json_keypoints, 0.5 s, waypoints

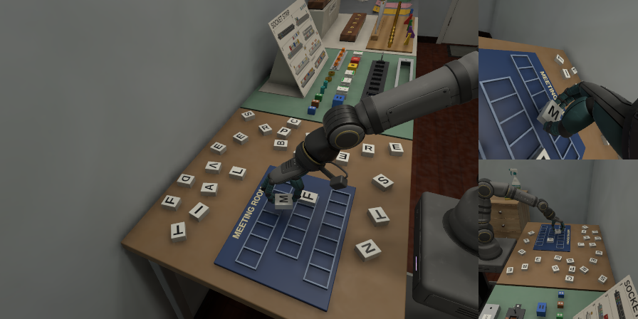R 486 160 64, -2 -7 -100, 94 33 -4, 34, tips 12 16 104, 18 63 105, 3 64 105. Base. Camera 362 580 556, 36 -67 -65, -90 -43 -6
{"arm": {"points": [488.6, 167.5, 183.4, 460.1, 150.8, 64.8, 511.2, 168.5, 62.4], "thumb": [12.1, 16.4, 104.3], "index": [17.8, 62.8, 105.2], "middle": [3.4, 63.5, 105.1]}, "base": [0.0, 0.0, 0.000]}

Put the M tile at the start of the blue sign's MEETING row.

{"arm": {"points": [394.1, 278.8, 175.7, 367.0, 268.2, 57.7, 406.2, 269.6, 55.1], "thumb": [15.2, 44.4, 95.3], "index": [17.1, 44.5, 100.3], "middle": [3.6, 53.9, 102.4]}}
